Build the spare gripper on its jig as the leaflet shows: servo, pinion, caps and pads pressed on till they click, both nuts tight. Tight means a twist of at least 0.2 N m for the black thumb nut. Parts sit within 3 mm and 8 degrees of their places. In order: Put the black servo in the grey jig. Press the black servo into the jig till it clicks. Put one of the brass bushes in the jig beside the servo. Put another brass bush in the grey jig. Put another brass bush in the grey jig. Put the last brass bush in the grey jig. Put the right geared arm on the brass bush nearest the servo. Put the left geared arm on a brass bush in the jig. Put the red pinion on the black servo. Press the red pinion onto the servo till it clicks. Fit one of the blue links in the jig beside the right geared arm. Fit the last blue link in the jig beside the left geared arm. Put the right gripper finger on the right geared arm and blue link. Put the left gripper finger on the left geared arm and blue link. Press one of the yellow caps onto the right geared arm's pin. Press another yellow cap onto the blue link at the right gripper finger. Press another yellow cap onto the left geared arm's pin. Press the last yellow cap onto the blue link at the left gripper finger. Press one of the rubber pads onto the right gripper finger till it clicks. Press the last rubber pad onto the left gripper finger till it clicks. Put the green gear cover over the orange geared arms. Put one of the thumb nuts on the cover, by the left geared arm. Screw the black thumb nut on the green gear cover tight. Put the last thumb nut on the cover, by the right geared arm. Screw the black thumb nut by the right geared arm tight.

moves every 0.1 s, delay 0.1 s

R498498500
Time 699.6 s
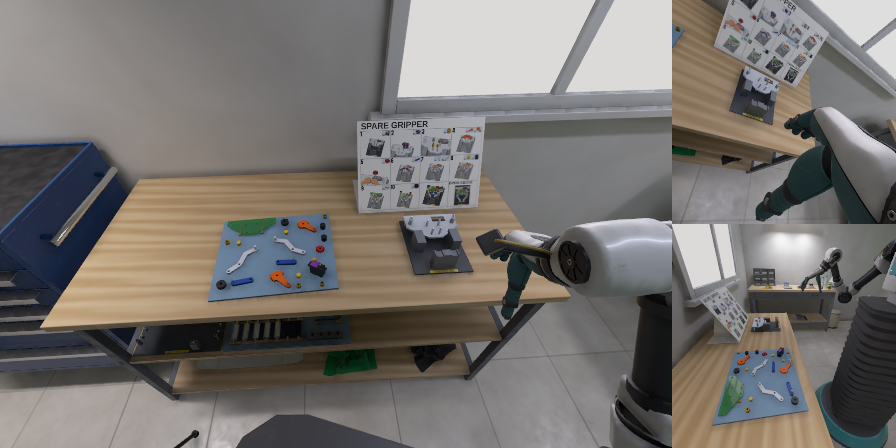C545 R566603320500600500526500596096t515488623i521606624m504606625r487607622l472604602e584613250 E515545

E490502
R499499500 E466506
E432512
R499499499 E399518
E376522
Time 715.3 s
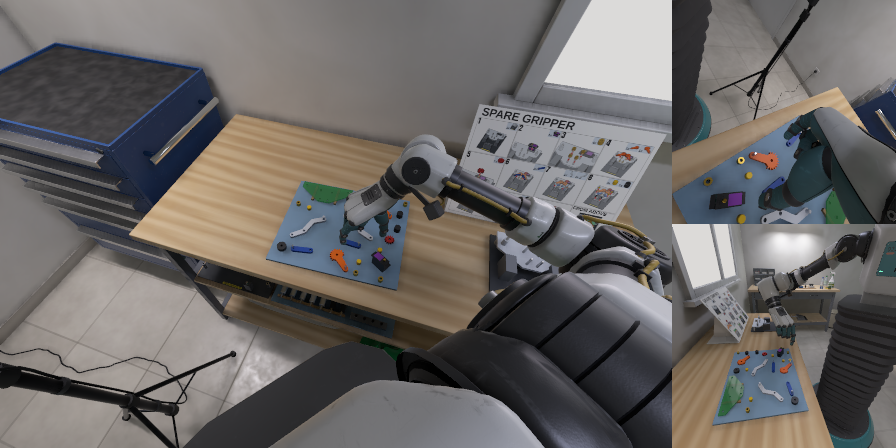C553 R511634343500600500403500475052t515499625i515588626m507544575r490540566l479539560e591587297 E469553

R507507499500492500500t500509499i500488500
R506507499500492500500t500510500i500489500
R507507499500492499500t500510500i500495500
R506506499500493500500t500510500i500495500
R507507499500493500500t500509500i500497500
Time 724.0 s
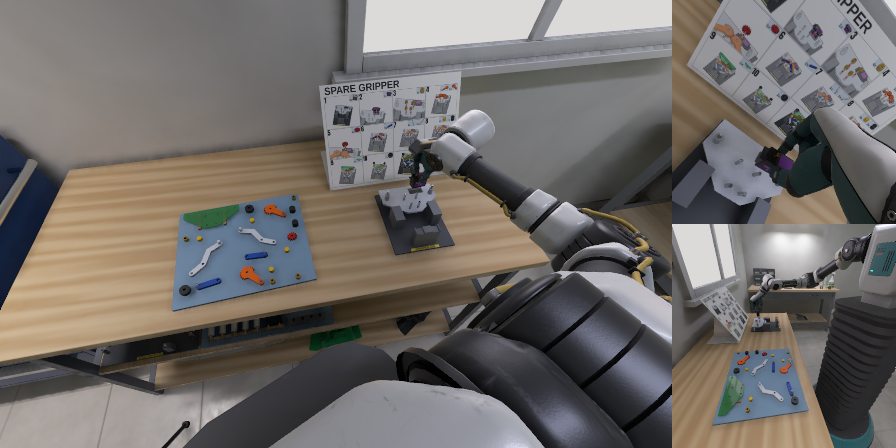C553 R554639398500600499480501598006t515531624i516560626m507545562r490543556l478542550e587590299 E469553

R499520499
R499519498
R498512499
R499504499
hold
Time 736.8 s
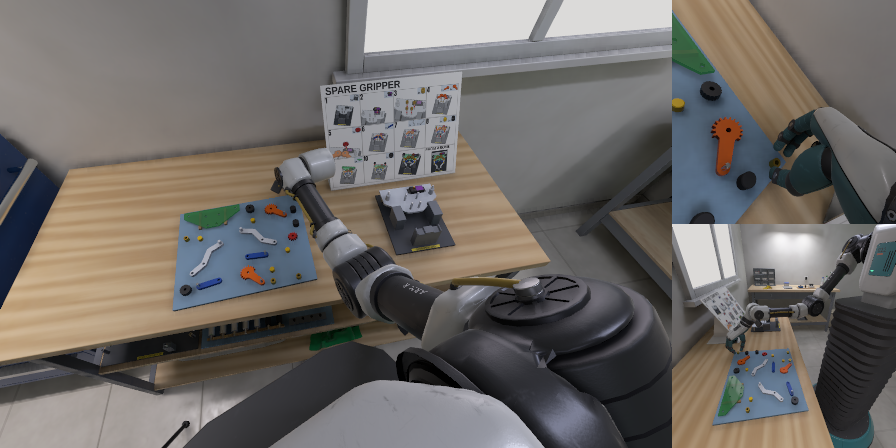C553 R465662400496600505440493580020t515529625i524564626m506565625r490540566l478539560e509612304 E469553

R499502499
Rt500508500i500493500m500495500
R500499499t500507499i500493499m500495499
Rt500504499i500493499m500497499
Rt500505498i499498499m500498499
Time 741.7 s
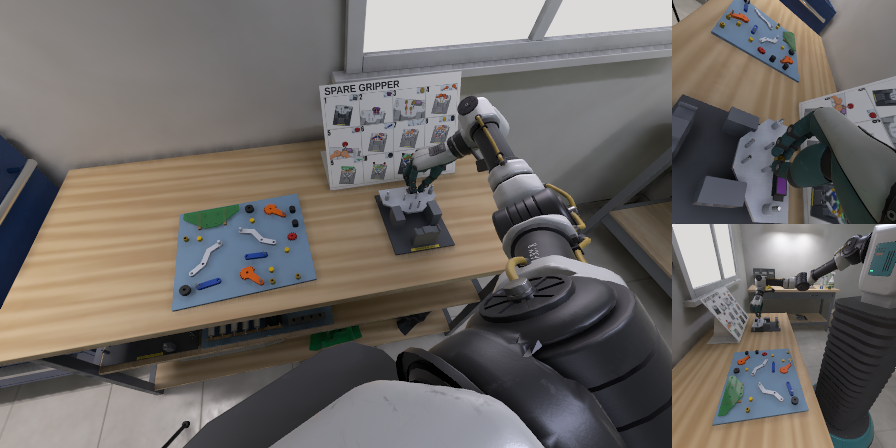C553 R554646393493600500401493509004t515539625i524555626m507559625r490542559l478541553e572588316 E469553

R502493497
R504494496
R505498496
R503504497
R501504497
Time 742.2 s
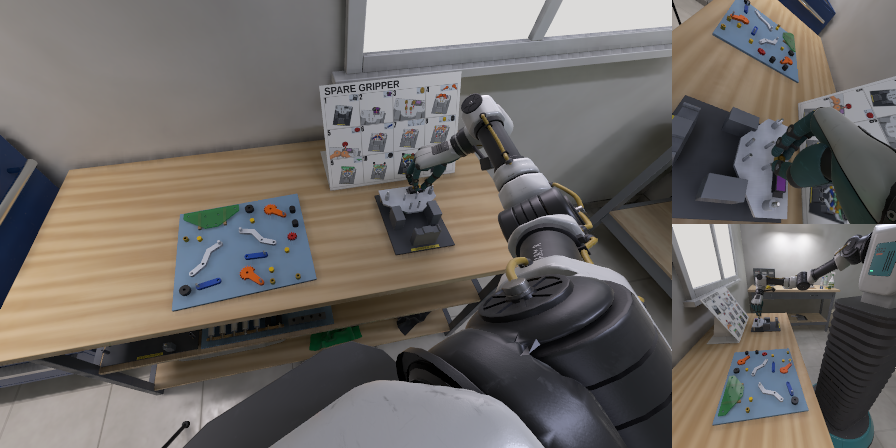C553 R555645392493600500401493509004t515539625i524555626m507559625r490542559l478541553e574588315 E469553

R499501498
hold
hold
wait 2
R500500498
R500502498
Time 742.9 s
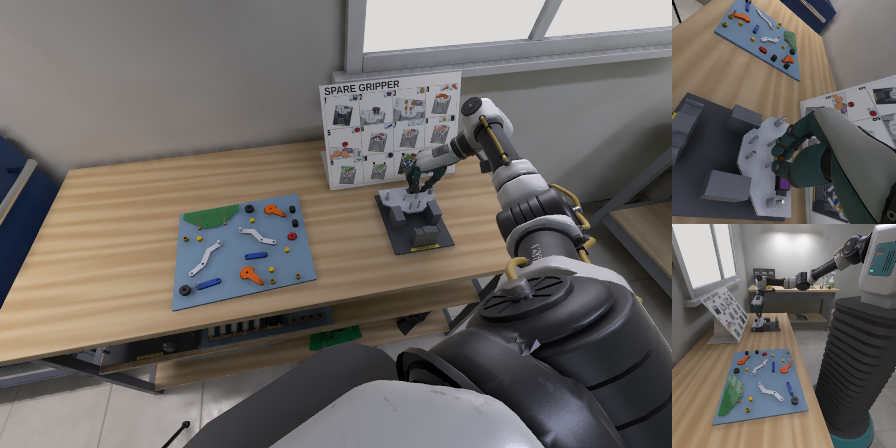C553 R556647392493600500401493509004t515539625i524555626m507559625r490542559l478541553e573588315 E469553

R499503498
R499503499
R499503499
R499503498
R499504498
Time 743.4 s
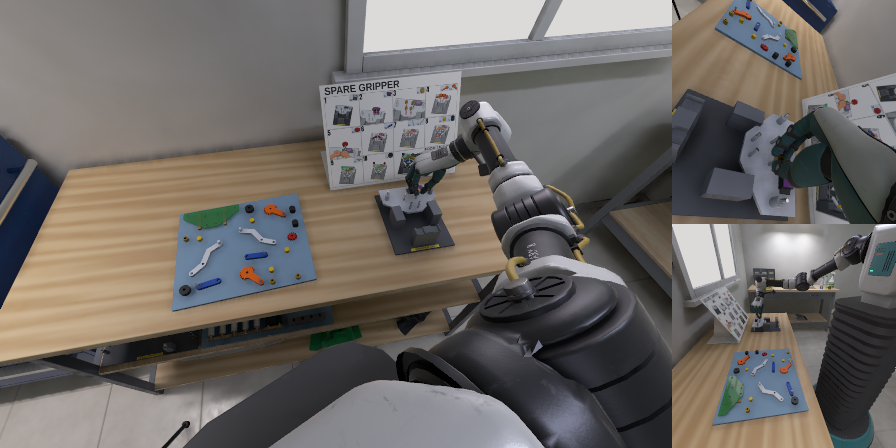C553 R556649392493600500401493509004t515539625i524555626m507559625r490542559l478541553e572589316 E469553

R499504498
R499504498
R499503498
R499503498
R499503498
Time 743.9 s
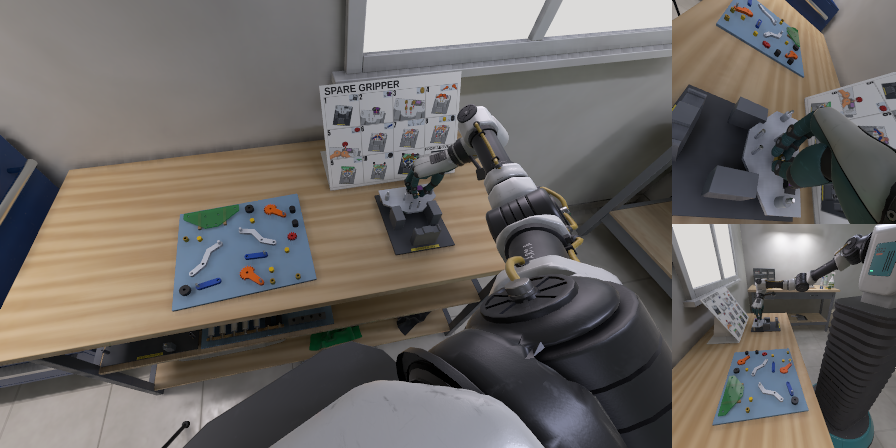C553 R556652392493600500401493509004t515539625i524555626m507559625r490542559l478541553e570589316 E469553

R499504498
R499502498
R499500498
hold
hold
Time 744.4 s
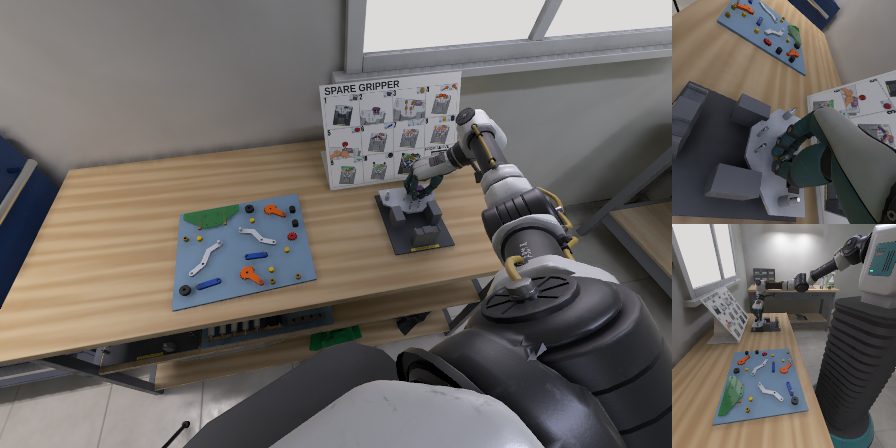C553 R556654392493600500401493509004t515539625i524555626m507559625r490542559l478541553e568590317 E469553

hold
R499499498t500504499i500499499m500498499
Rt500501500i500499500m500499500
R498498498t500498500i500502500m500502500
R498496498t500496500i500504500m500504500
R498489498t500493500i500507500m500507500r500500502l500500502
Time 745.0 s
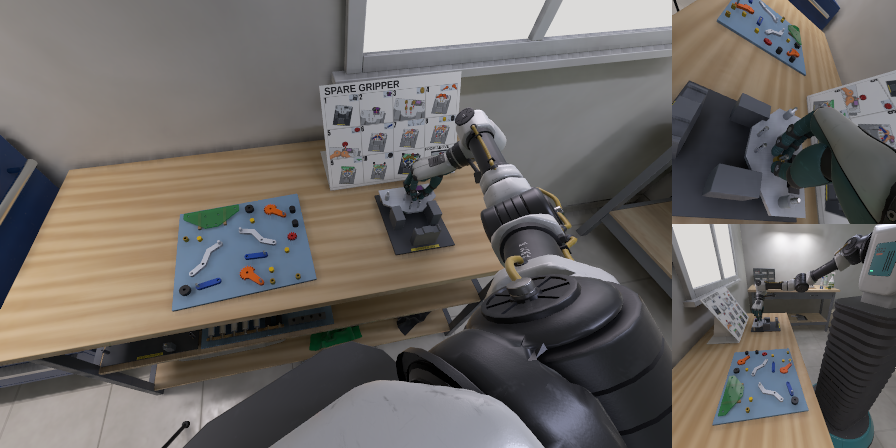C553 R555654392493600500401493509007t515536625i524556626m507561625r490542559l478541553e568590317 E469553

R498481498t500494499m500504500r500498503l501498503
R499476498t500497499i500503500m500498500r500498504l501498503
R498476497500499500500t500497500i500503500m500499500r500498503l501499503
R490481491500498500500t500498500r500500502
R479486484500497500500t500499500r500500502l500500502
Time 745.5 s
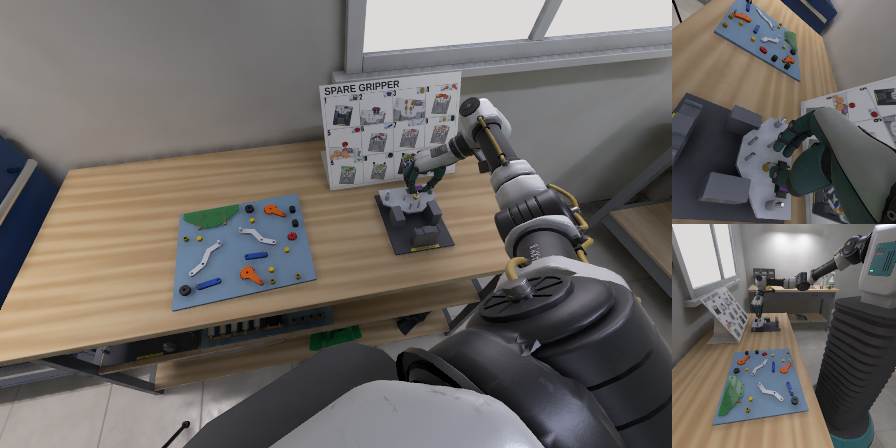C553 R554645391493600500401493507020t515529625i524564626m507564625r490540563l479539557e574588314 E469553

R467491475500495500500r500500502l500500502
R459493470500493500500r500500502
R455498466500492500500
R455501467500493500500
R455503467500493501500
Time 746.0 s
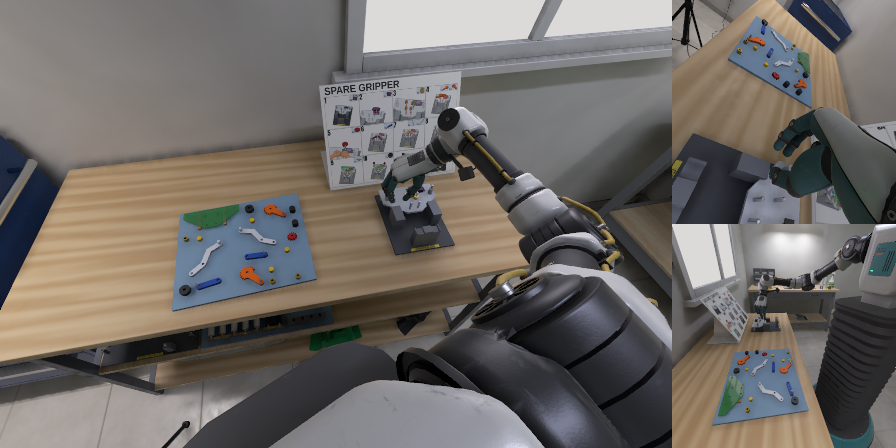C553 R534643377494600500400494496020t515529624i524565626m507564625r490540566l479539559e582591305 E469553

R455504467500493501500
R456505468500493501500
R455506467499492500500
R455507468499492500500
R455507468500493500500
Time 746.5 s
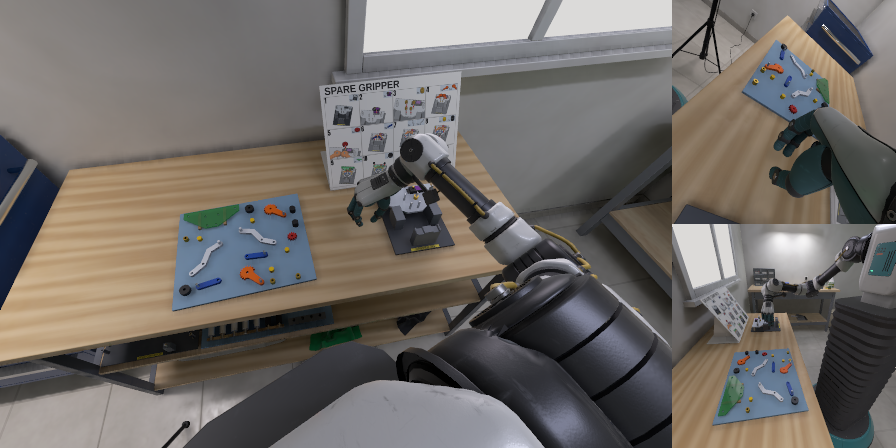C553 R514646363494600499401493484020t515529624i524565626m507565625r490540566l479539559e577600300 E469553

R455508468500493500500
R456508468500493500500
R456509469500493500500
R456510469500493500500
R456511469500492500500
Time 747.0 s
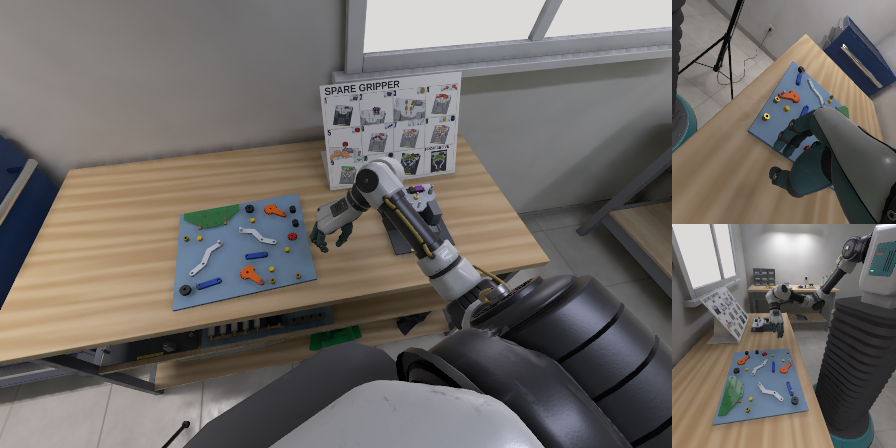C553 R492652347494600498404493473020t515529624i524565626m507565625r490540566l479539559e557618291 E469553

R457510469500493500500
R463509473500494500500
R470507479500495500500
R484504488
R494500495
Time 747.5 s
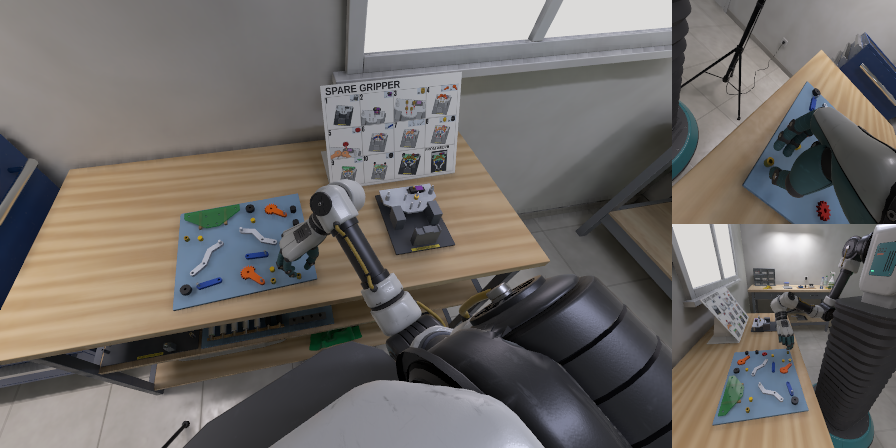C553 R474657335494600497408493462020t515529624i524565626m507565625r490540566l479539559e532627280 E469553

hold
hold
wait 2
R499499500
hold
hold
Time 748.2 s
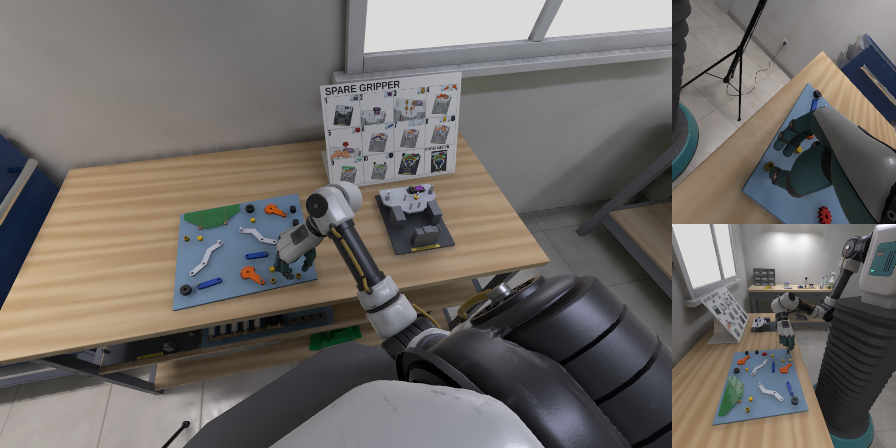C553 R473657334494600497408493462020t515529624i524565626m507565625r490540566l479539559e530627279 E469553

hold
R500505500
R500511500
R500513499
R499510499
R499507499501500500500
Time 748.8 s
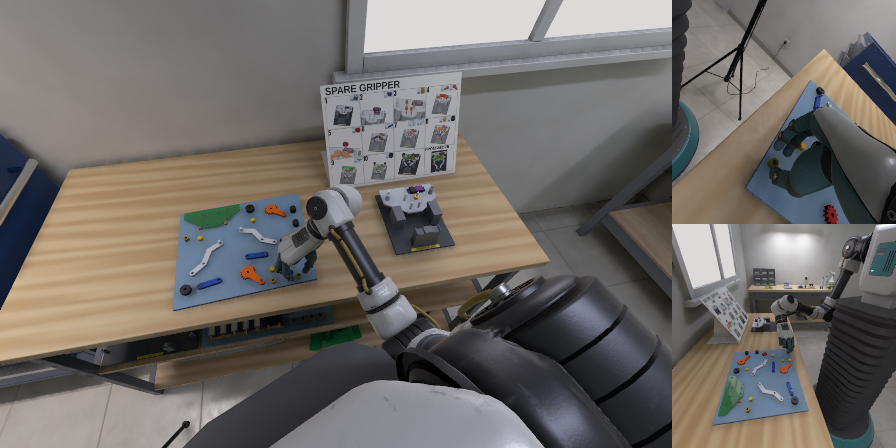C553 R473661335494600497408493462020t515529624i524565626m507565625r490540566l479539559e530627278 E469553

R500504499t500505500i500494500m500495500
R500502499
R500501499t500505500i500493500m500495500
Rt500505500i500493500m500495500
Rt500505500i500493500m500495500
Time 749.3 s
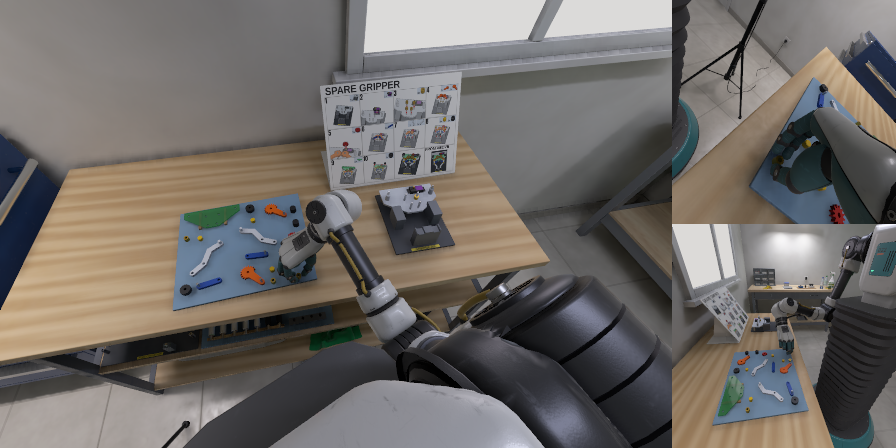C553 R473664335494600498408493462009t515534624i524558626m507559625r490540566l479539559e530627277 E469553

Rt500501499i499496499m500499499
Rt500505498m499498498r500500499
Rt501509497i499498498m499496498r500500497l501500497
R499498499t501508498m500497499
R499495499t500505498r500500497
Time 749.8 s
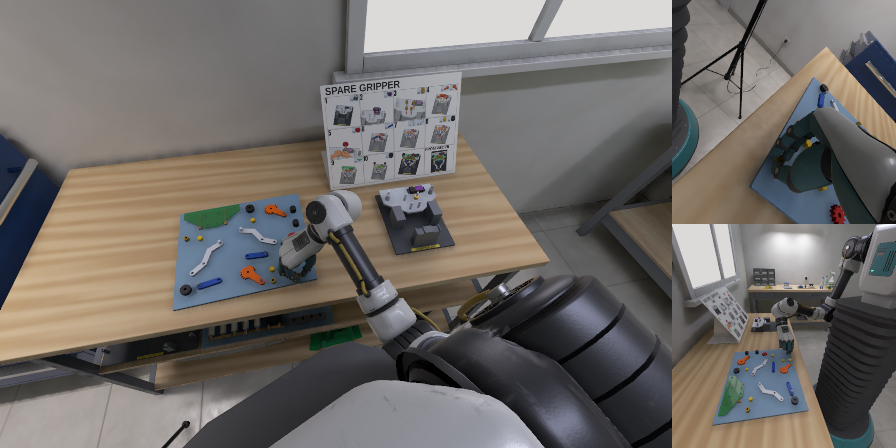C553 R473664335494600498408493462005t515536624i524554626m506558625r490540565l479539559e530627277 E469553

R499491499m500496498r500500497l500500498
R500487500l500501498
R500486500r500501498
R500489499
R499495499t500506499m500497499r500501498l500501498
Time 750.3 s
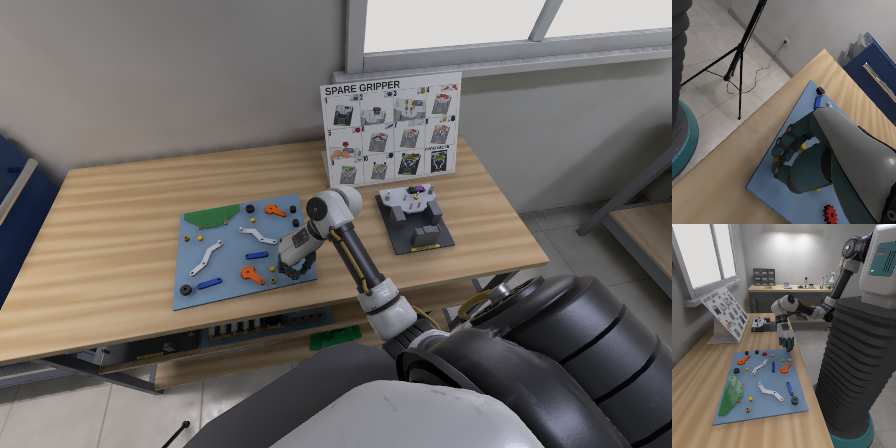C553 R473659335494600498408493462005t515536624i524554625m506557625r490540560l479540555e530627278 E469553

hold
Rr500501498
Rl500501499
R505496504500501500500t500507498r499501499
R515493511500504500500m500496499
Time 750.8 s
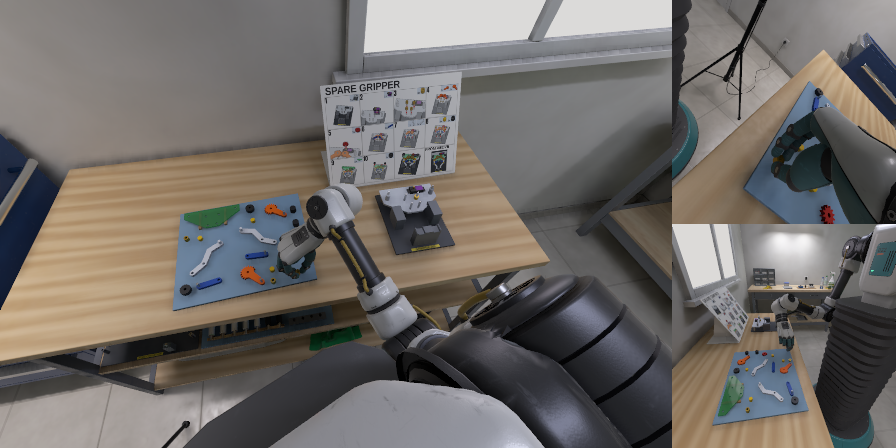C553 R473659335494600498408493462004t515536624i524554625m506558625r490542558l478541552e531627279 E469553

R527489520500508500500m500496498
R536487527500511500500m500495498r500501499
R542485532500512500500l500500499
R543485533500512500500
R543485533500513500500t500508497m499495498
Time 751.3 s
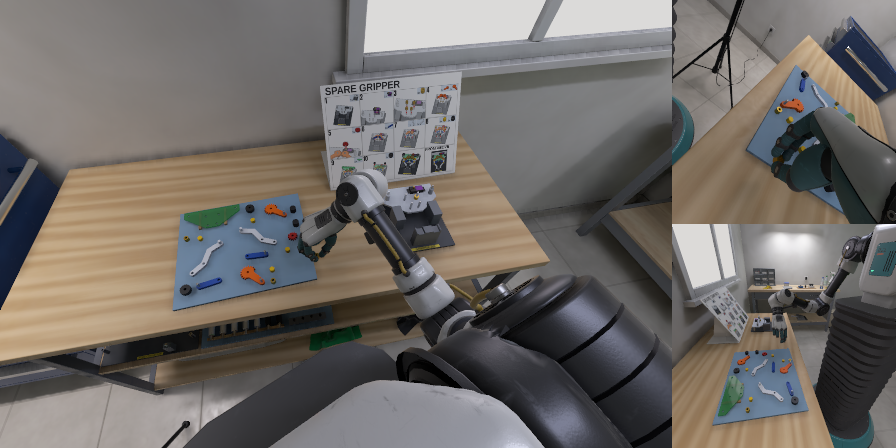C553 R487654345494600498403493475004t515537624i524554625m507558625r490543557l478542552e550622287 E469553

R543486533500513500500r500500499
R543487532500513500500
R544488533501513500500
R543489533501513500500
R544490534500513500500
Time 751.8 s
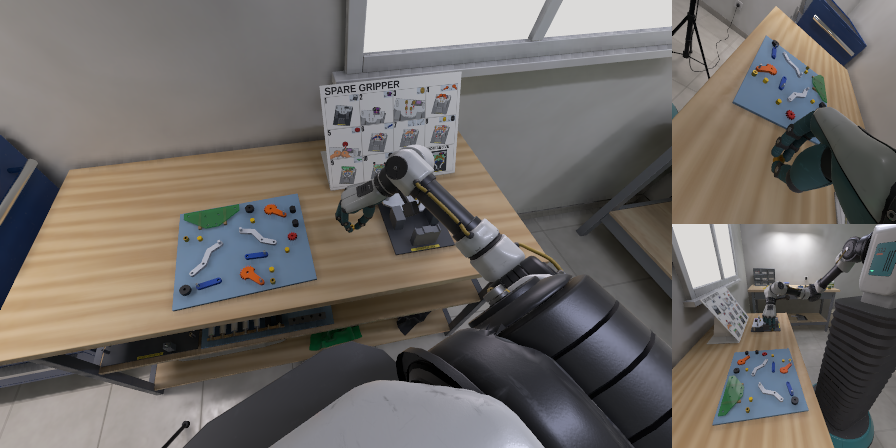C553 R512647364493600500400493500004t515537624i524555625m506557625r490543556l478541551e579601298 E469553

R544490534500513500500
R544491534500513500500t499507498i499497499
R543493533501512500500
R544495534501513500500
R540500531500512500500
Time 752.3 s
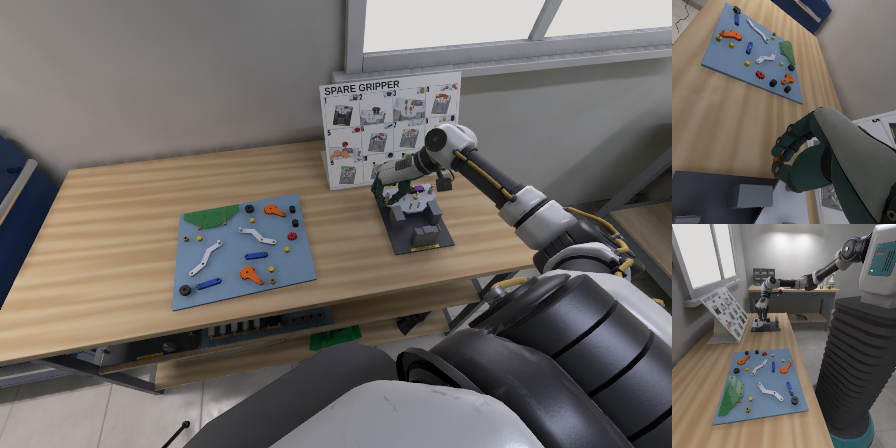C553 R534643382493600502403493522004t515537624i524555625m506557625r490543556l478541551e586588303 E469553

R532507524500509500500
R519509514500506499500
R508505506
R501500501
hold
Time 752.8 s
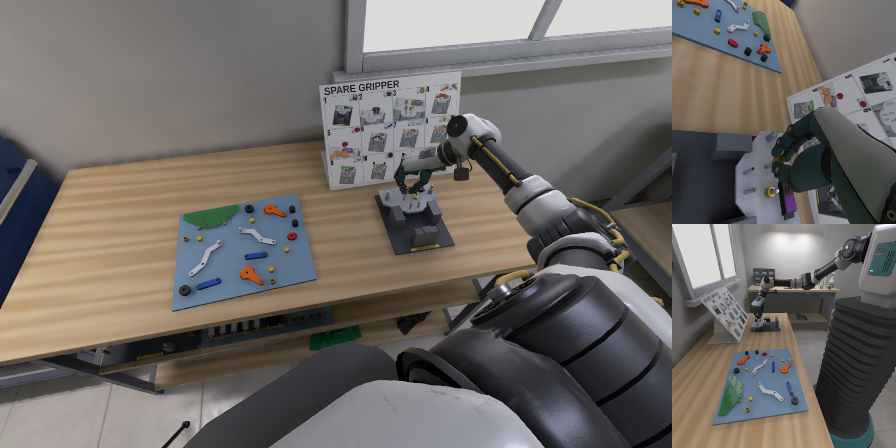C553 R546646391493600502406493534004t515537624i524555625m506557625r490543556l478541551e583589305 E469553

hold
hold
R499500498501500500500
R499501498502500500500
R500502498
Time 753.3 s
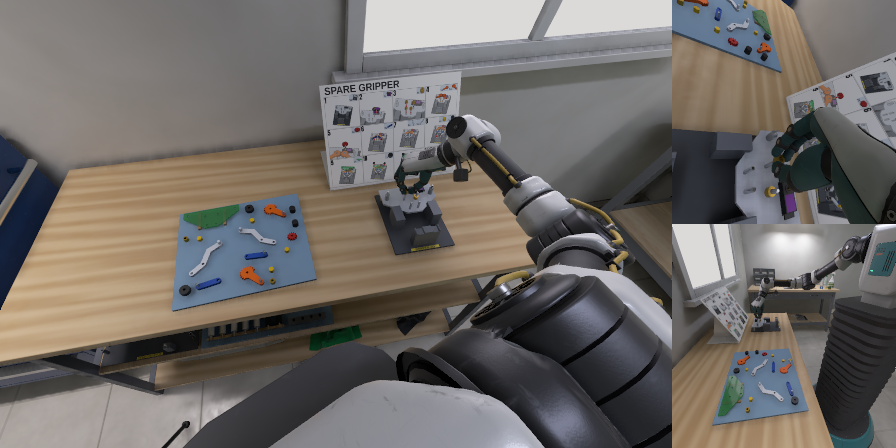C553 R546647390494600503406493534004t515537624i524555625m506557625r490543556l478541551e584589305 E469553

R500503499
R499504499
R498504499
R499504499
R500504499
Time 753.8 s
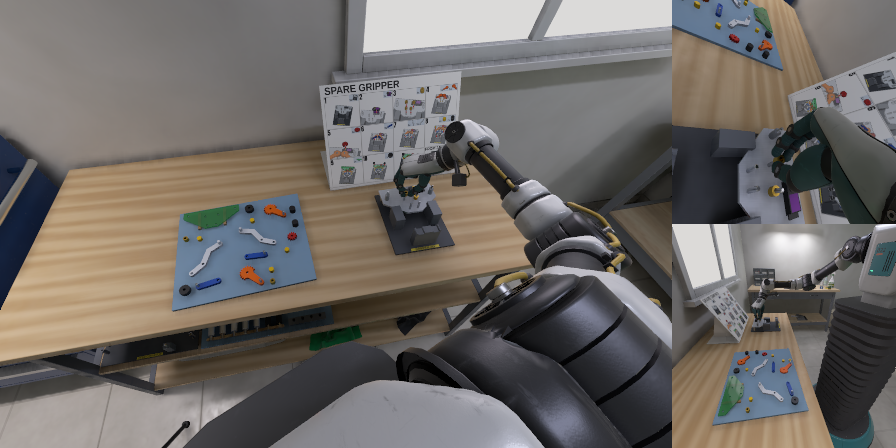C553 R546649390494600504406493534004t515537624i524555625m506557625r490543556l478541551e583590305 E469553

R500504499
R499504499
R499504499
R499504499
R499504499
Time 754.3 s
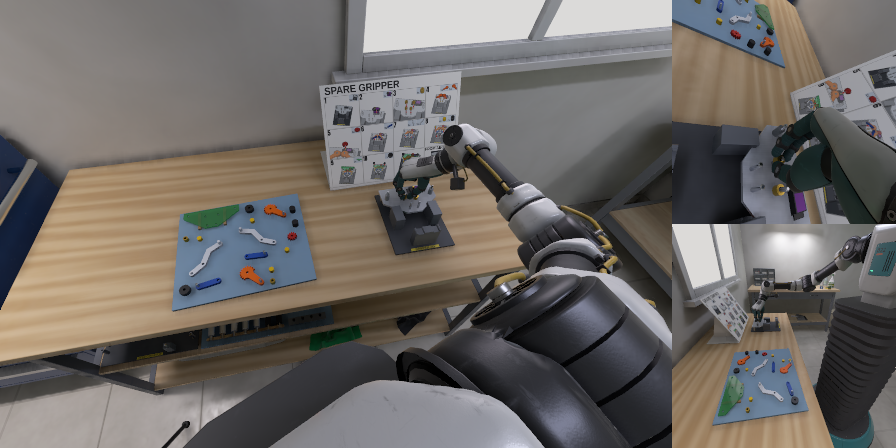C553 R546652391494600504406493534004t515537624i524555625m506557625r490543556l478541551e581592305 E469553

R499503499
R500501499
Rt498507498i500498500m500494497
hold
hold
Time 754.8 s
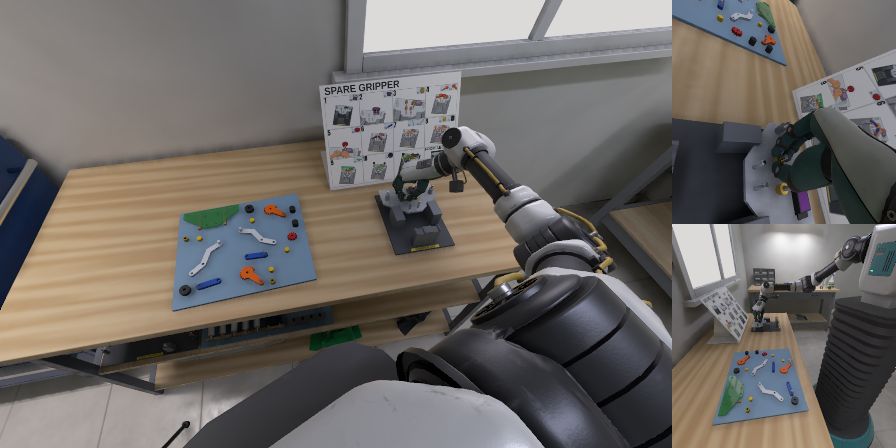C553 R546654391494600504406493534004t514537624i524555626m506557625r490543556l478541551e580593305 E469553

Rt499504498m500496498
Rr500500501l501500501
hold
R500498498t500505499r500500502
hold
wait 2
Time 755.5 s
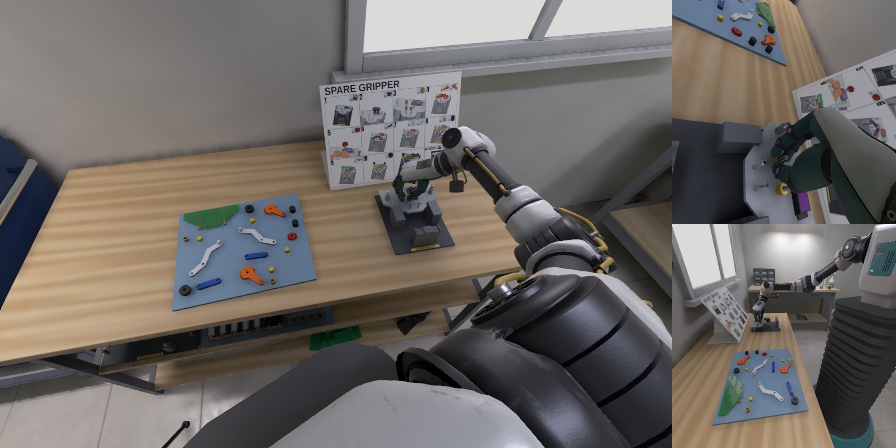C553 R546654390494600504406493534004t514537624i524554626m506557625r490543558l479541552e580593305 E469553

R499499498t500504499i499499499m500497499l500500501
Rt500501500i500499500m500499500l500500501
R499499499t500499500i500501500m500501500l500500499
R499497499t500497500i500503500m500503500l500500499
R499489499t500496500i500504500m500504500
R499481499m500503500
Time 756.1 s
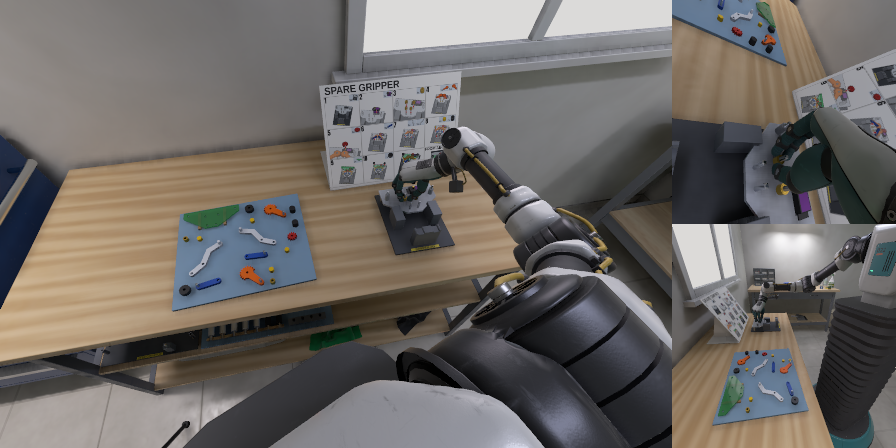C553 R546653390494600504406493534010t514534624i524557626m506560625r490543558l478541552e581593305 E469553

R499477499t501499500i500505500m500501500r500500502l500500501
R498477497500499500500t501500500r500498503l500500503
R493479490500495500500t501500500r500499503l501498505
R486484480500489500500l500499503
R477491468500483500500r500500502
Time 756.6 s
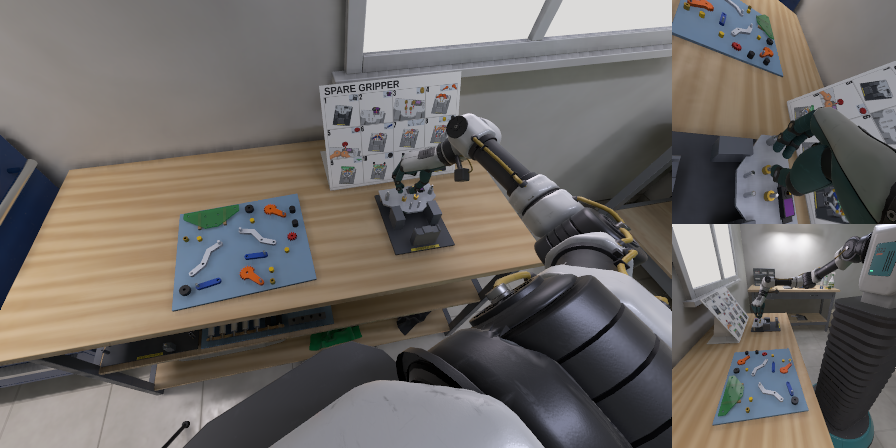C553 R543643387494600504404493527014t514532624i524562626m506562625r490541562l478540556e586586304 E469553

R471497459499478500500r500500502l500500502
R468501455499476500500r500500502
R468502455499475500500r500500502
R468504455499475500500r500500502l501500501
R469506456499476501500
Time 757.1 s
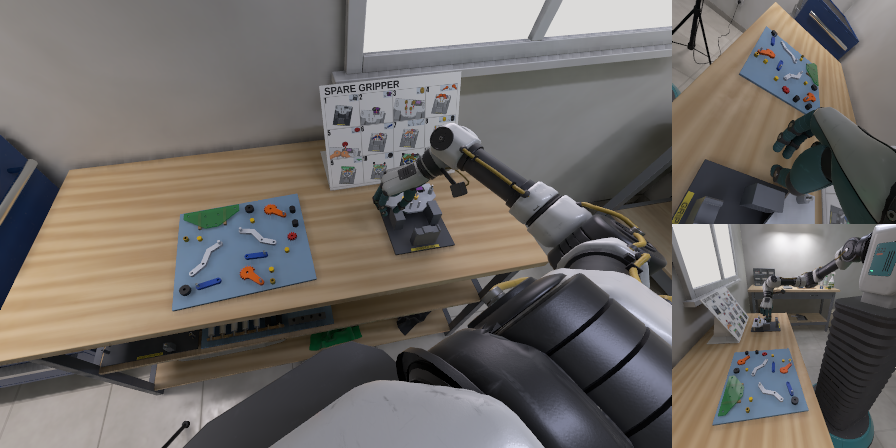C553 R530644368493600501401493491014t515532624i524562626m506562625r490541564l478540558e589587301 E469553

R469509457499476501500r500499501
R468510457500476500500r500499501l500499501
R468511457500477500500
R469512458499477500500t500497500i500502500m500503500
R474511464499480499500
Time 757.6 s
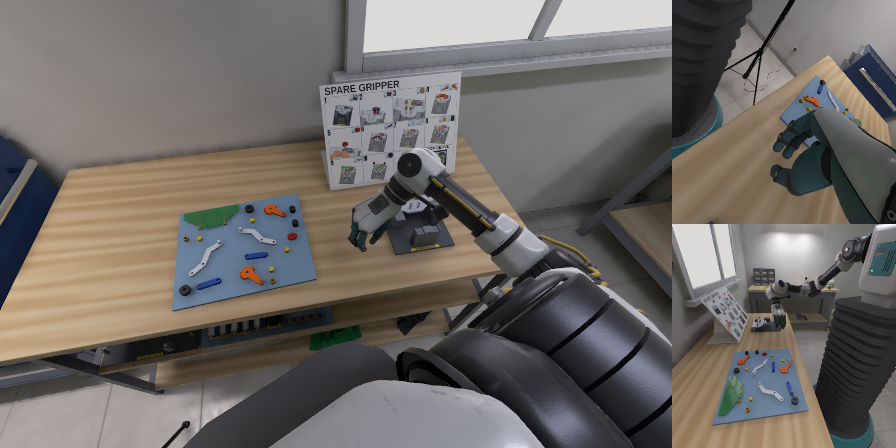C553 R514649346493600498413493452015t515532624i524562626m506562625r490540566l479539560e580601296 E469553

R479508472499484499500
R488503484
R495500494500497500500
R500499499
hold
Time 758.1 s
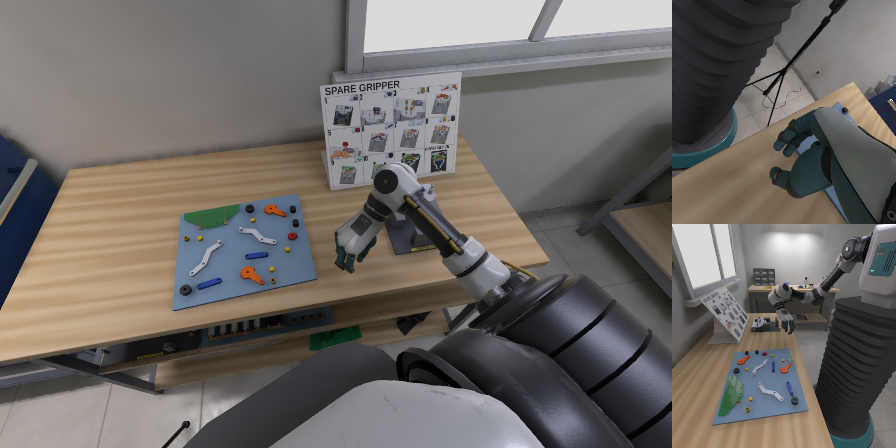C553 R508653337494600496423493436020t514529624i524564626m506564625r490540566l478539560e569613291 E469553

hold
hold
hold
R498499500
hold
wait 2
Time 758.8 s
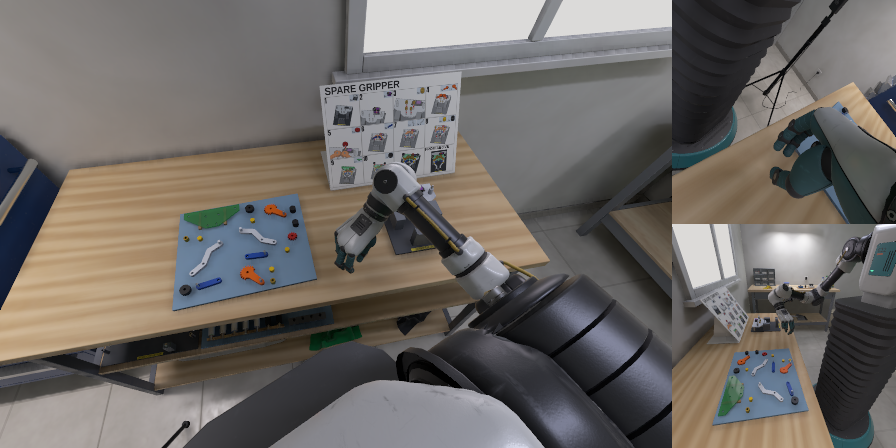C553 R507653337494600496423493436020t514529624i524564626m506564625r490540566l478539560e568613291 E469553

R499499499 B500500503
B500500514
B500500530
B500500545
R499499500 B500500557
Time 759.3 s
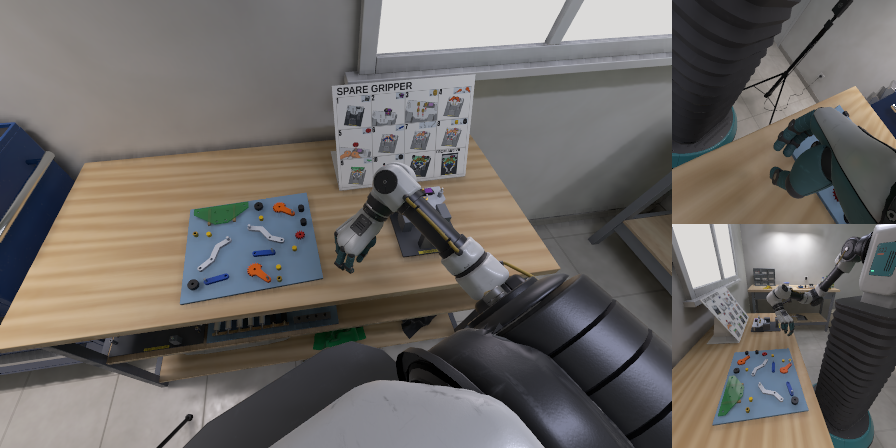C553 R507653337494600496423493436020t514529624i524564626m506564625r490540566l478539560e569613290 E469553

B500500567
B500500574
B500500576
B500500574
B500500568
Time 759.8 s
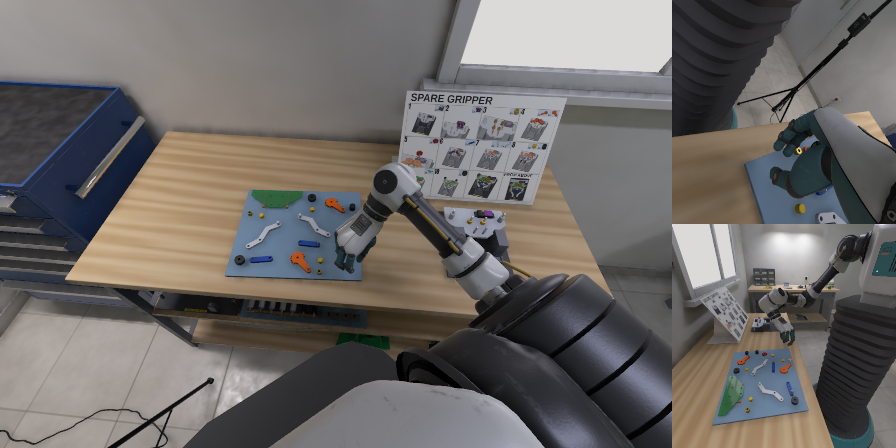C553 R507653337494600496423493436020t514529624i524564626m506564625r490540566l478539560e568613291 E469553

B500500559
B500500546
B500500532
B500500516
hold
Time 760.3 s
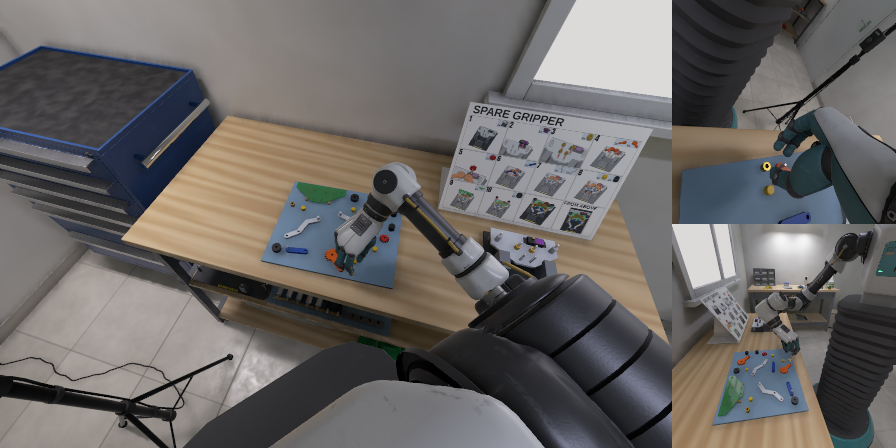C553 R507653337495600496423493436020t514529624i524564626m506564625r490540566l478539560e569613290 E469553

hold
R499503499 B500500500
R499507499
R498509499
R499509499
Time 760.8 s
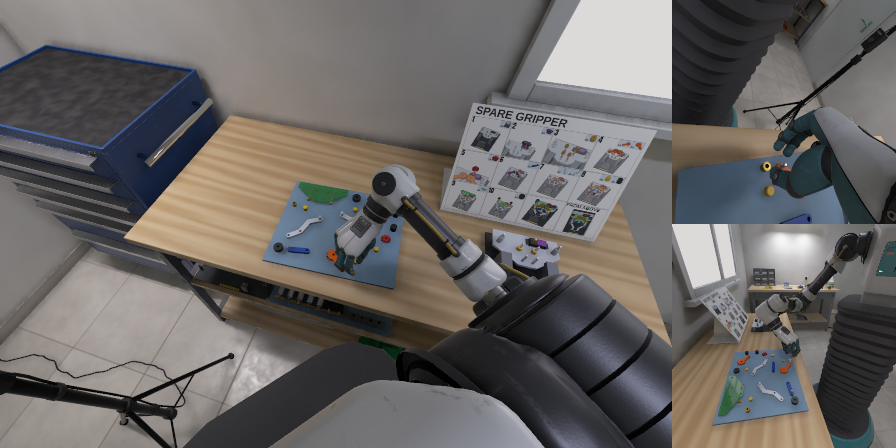C553 R507655337494600496423493436020t514529624i524564626m506564625r490540566l478539560e567614290 E469553

R499505499
hold
hold
R500505500
R500511500
R499513500
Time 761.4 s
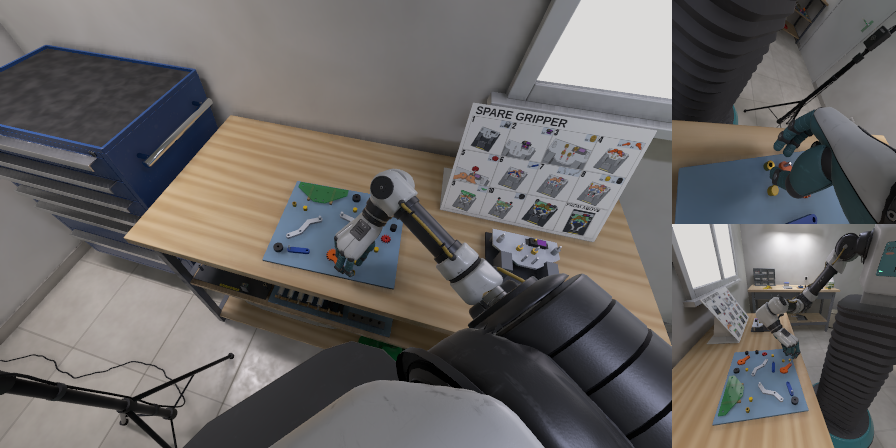C553 R507659337494600496423493436020t514529624i524564626m506564625r490540566l478539560e565616289 E469553

R499509500500500499500
R499506500
R499504499t501505500i500494500m500495500
R500502499
R500501499i500493499m500495500
